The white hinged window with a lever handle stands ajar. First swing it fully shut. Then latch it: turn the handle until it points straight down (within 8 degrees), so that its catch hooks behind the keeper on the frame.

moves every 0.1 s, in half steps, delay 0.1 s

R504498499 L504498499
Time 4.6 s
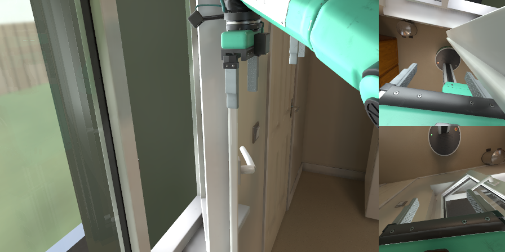C522 R574539468500600500453500412110e653512508 L525543399500600500548500588110e553519315

R501504496499504504500
R495514491496512509493
R488524487492518517500e500518529
R483530482491524521492e492532546
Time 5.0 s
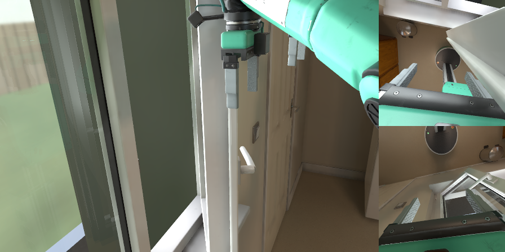C522 R572542466494600498447495415103e654514510 L525543399500600500548500588110e553519315

R480536479490528525500e487536551
R479540477489528526495e489536549
R478540475489528526500e494530539
R478540473489528526495e492528531
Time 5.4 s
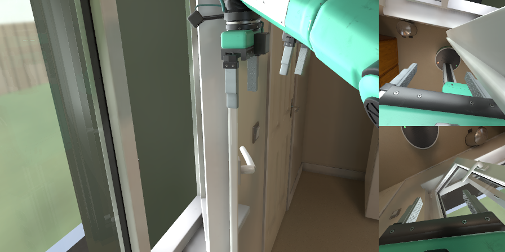C522 R567550462475597493433478429094e653521520 L525543400500600500548500588110e553518315

R475540470489528526500e494522522
R473542470489528526494
R473544470489528526500
R474546472489528526494
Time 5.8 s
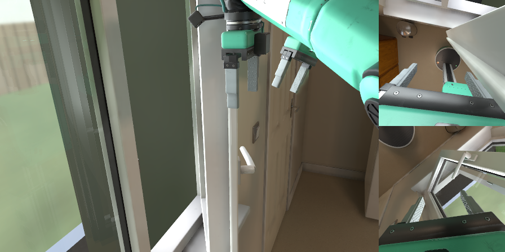C522 R562558457459591493427462443083e653523522 L525543399500600500548500588110e553519315

R472548473491526527500e495496495
R469550471491526527493e483494492
R469552469489528526500e475492486
R467552472487528527496e465494487
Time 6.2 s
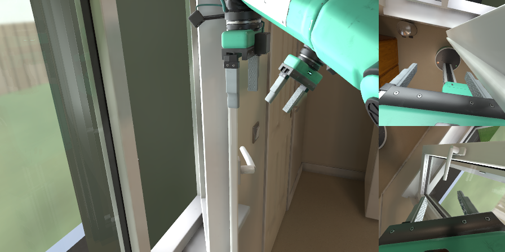C522 R555570450439579497427443464070e651521520 L525543399500600500548500588110e553519315

R465554472489528528500e457492479
R465554472489526528500e456482462
R466558474487526528500
R467558478485526529500
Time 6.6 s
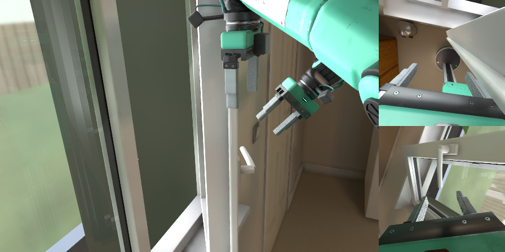C522 R548580445427568503433429480066e645519515 L525543399500600500548500588110e553519315

R470556483486524525500
R475546492489518520500
R483528499492512515500
R496512501e481502493
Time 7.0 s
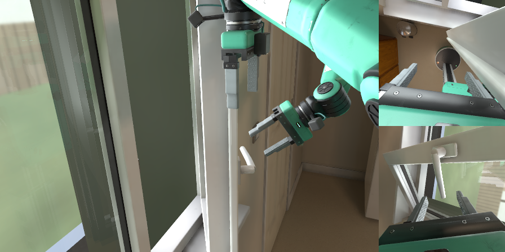C522 R541592442417556509444417498066e631517506 L524543399500600500548500588110e553519315

hold
hold
hold
hold
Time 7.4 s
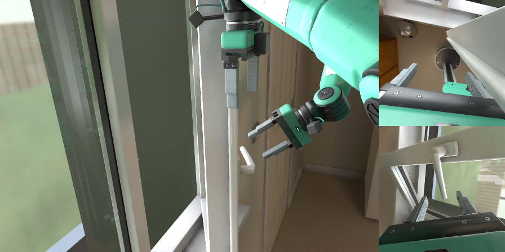C522 R541592442417555509445417498066e631517505 L525543399500600500548500588110e553519315

hold
R502498501
R504496501
hold
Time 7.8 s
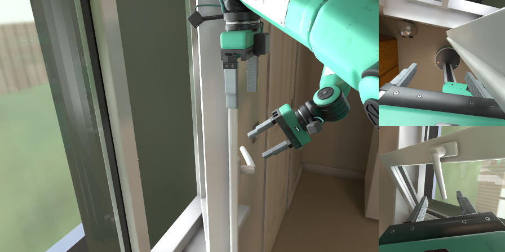C522 R541592442417555509445417498066e631517505 L524543399500600500548500588110e553519315

hold
hold
R482514501
R459530503500500500489
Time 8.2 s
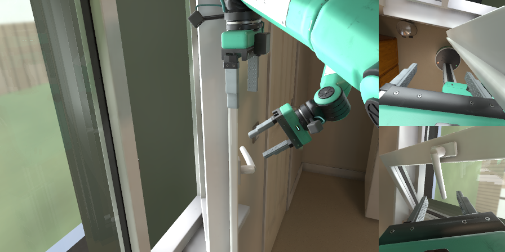C522 R540593442417555509445417498066e630517505 L525543399500600500548500588110e553519315

R447538504
R452532505500500500487e453522494
R466524505e465514495
R484512502e479510498
